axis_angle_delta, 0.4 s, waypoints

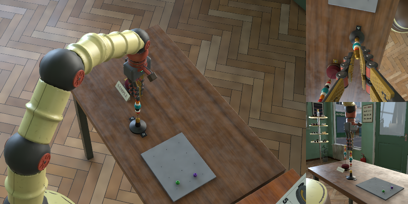R 642 58 237, 0 0 -100, -98 19 0, 11. Camera -192 -575 1602, 49 33 -81, 58 -82 2

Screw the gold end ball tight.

position: -0.1 0.0 -0.1; rotation: -0.01 0.01 -1.00 53.2; gripper: 0.0
